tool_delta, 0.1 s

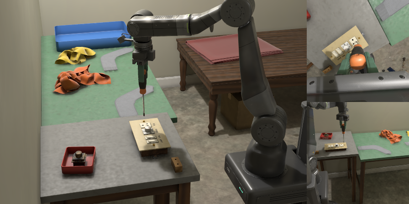R -47 721 1627, -1 100 0, 29 0 96, 31. Base. Camera 960, 0 45 89, 100 1 0

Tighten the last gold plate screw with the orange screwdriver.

R485474497501500448491 B500500500
